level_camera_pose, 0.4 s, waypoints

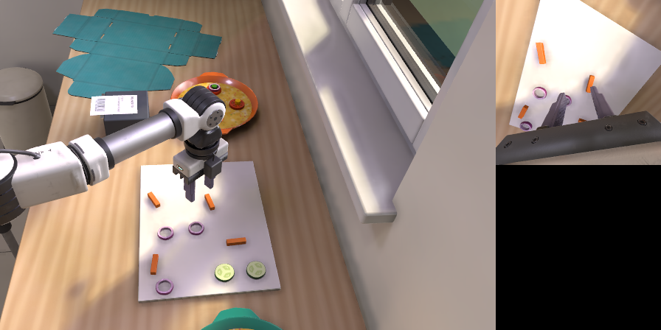R -34 738 640, -1 100 0, 67 0 74, 45. Base. Camera 815, 7 71 70, 100 -10 0
R492684410499600500567500574045 B500500500

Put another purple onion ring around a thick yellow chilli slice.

R491689396499600500568501573045
